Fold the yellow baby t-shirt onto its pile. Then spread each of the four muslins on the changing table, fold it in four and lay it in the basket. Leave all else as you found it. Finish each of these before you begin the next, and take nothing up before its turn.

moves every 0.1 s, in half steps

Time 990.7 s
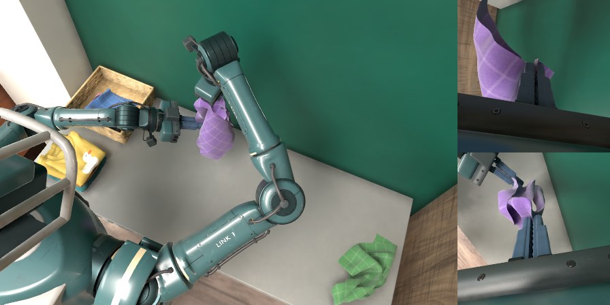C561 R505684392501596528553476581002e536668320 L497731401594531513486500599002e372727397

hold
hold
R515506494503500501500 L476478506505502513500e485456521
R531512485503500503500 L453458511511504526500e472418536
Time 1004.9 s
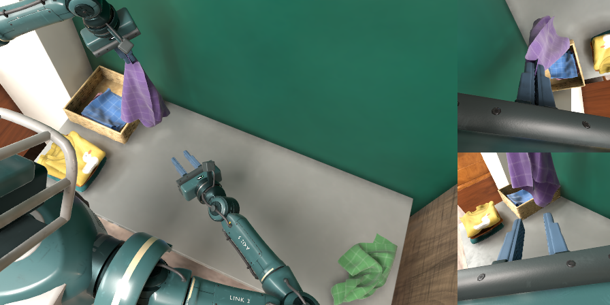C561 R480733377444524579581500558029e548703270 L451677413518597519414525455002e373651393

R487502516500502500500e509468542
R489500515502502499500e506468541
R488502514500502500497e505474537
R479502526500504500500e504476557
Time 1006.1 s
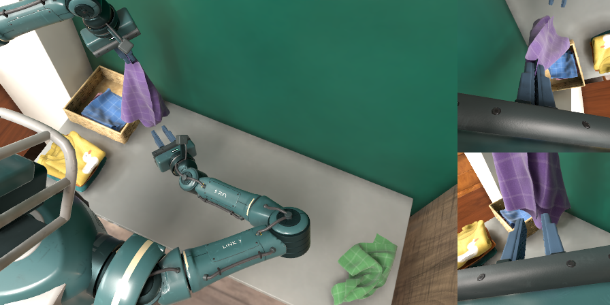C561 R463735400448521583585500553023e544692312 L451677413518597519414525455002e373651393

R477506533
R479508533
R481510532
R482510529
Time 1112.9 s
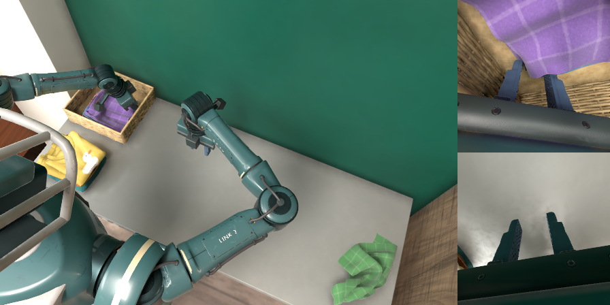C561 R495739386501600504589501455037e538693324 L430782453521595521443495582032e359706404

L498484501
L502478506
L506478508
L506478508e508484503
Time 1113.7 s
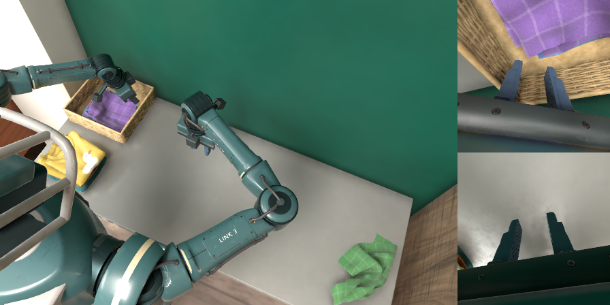C561 R495739386501600503589501455037e538693324 L431772455520596520446494584032e359700405

L492456491499516507500
L490456487499516507500
L489458485498516505500
L484458483498516505500
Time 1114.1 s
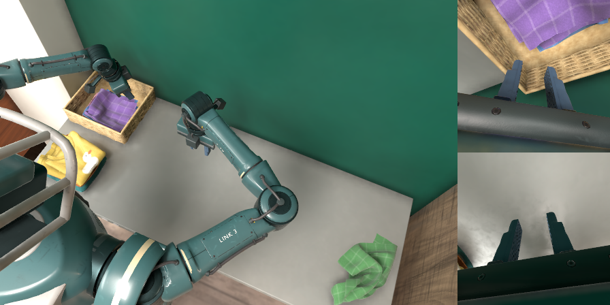C561 R495739386501600503589501455037e538693324 L429762452518597517456492590032e356696405

L483458481496516506500
Re501500502 L482458477495516504500e480474498
L481462475497514503500
L487476484499508503500
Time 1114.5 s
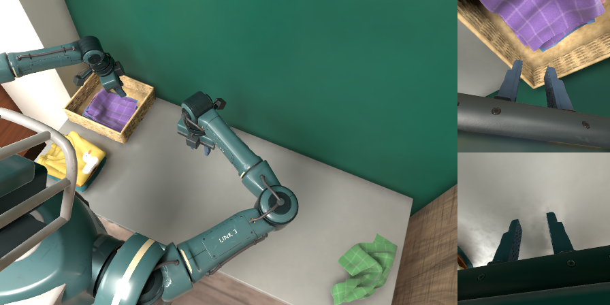C561 R495739386501600503589501454037e538693324 L425753447517598513467493594032e351690404

hold
L502502499498500501500
L502502499
L503504501500500500504
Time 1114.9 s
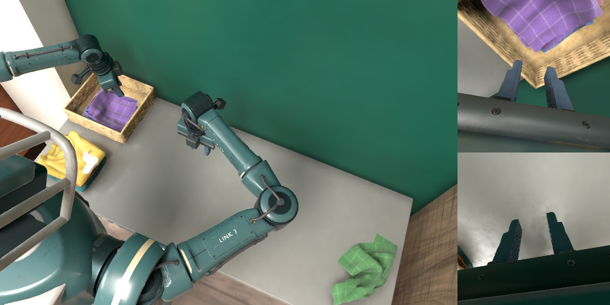C561 R495739386501600503589501454037e538693324 L425752446516598512468494595032e351690404

L511528511500496496500
L520554517501492491507
L523564519500490489500
L521558519501490491510
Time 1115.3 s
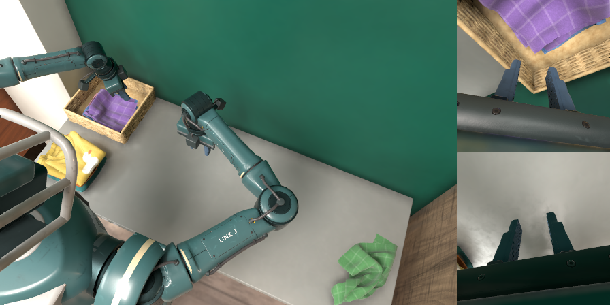C561 R495739386501600503589501455037e538693324 L428762449521597513463495593039e354696404

L520554516501490491500
L516550513501492493500e518522501
L511542511500496496500
L508532508500496496500
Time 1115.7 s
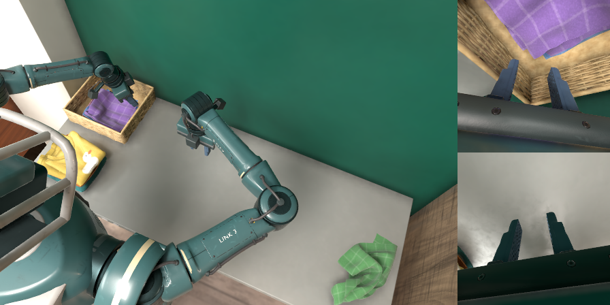C561 R495739386501600503589501455037e538693324 L431772452524596514458497591042e358701405

L503528503
L500526500
L500522500
L498522501
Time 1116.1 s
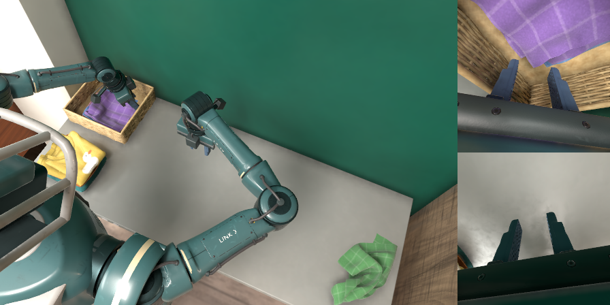C561 R495739386501600504589501455037e538693324 L432778453526596515457498590042e359704404

L498518501
L497514499
L496510500
L494508500
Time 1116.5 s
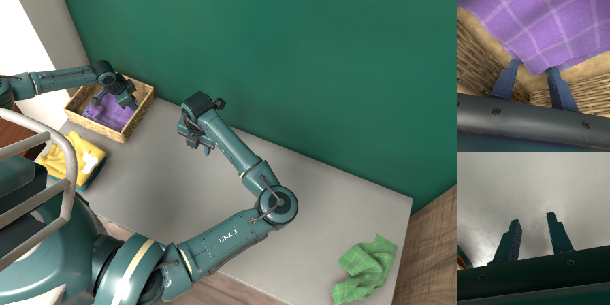C561 R495739386501600503589501455037e538693324 L431781453525596515457497590042e359706404

L496504500
hold
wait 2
L500502500
L500506500500500500497
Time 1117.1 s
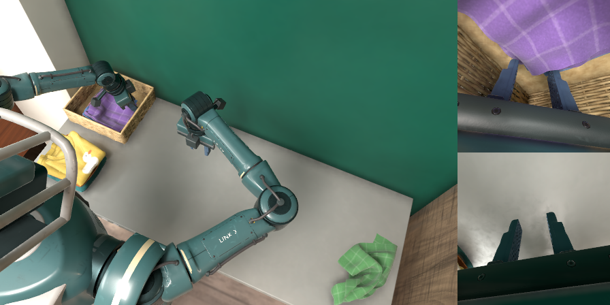C561 R495739386501600503589501455037e538693324 L431782453525596515457497590042e358706404

L501506502500498500496
L499504503498494501492
L499504503499490503500
L501504502499486503497
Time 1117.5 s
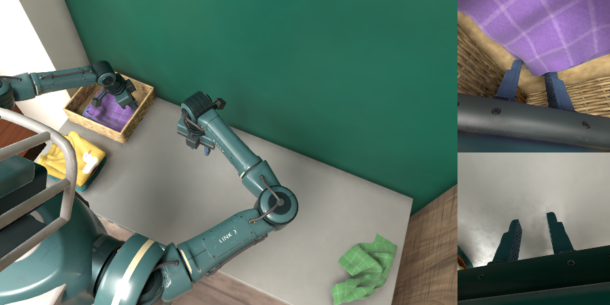C561 R495739386501600504589501455037e538693324 L431782453524596516453497588034e359706404

L502504504499484503500
L500504506499484503496
L500504506499482503500
L500504504499478503497
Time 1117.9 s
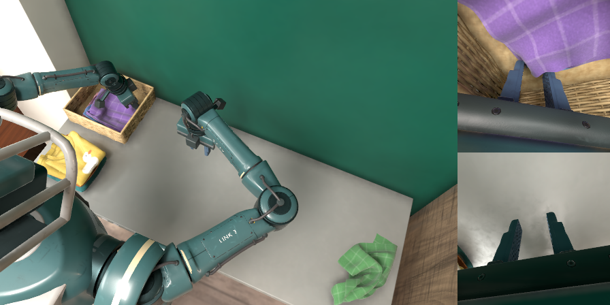C561 R495739386501600504589501455037e538693324 L431782455520596518443496582028e361706404

L499504507499476503500
L499504507498476501497e514494503
L500504504500482500500
L500504504501488502500
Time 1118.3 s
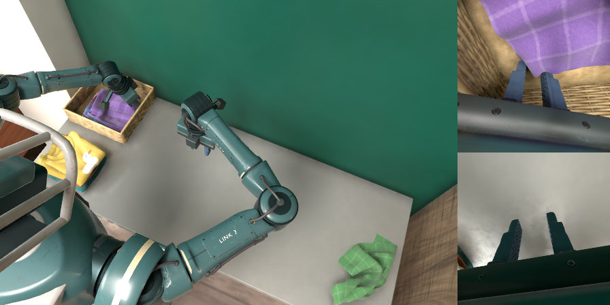C561 R495739386501600504589501455037e538693324 L431782456516596521430496572022e363705404

L501504502501492502500
hold
hold
L500504500499500498503
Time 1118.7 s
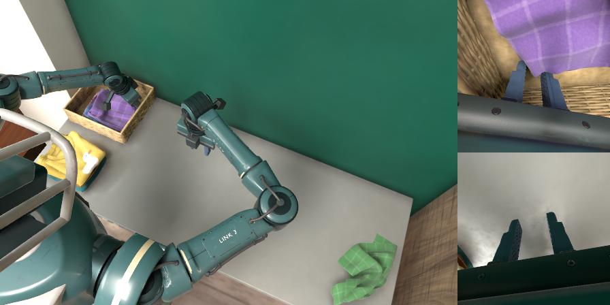C561 R495739386501600504589501455037e538693324 L431782456515596522428495569022e364705405

hold
L498496501498500501497
L498486501
L502480504
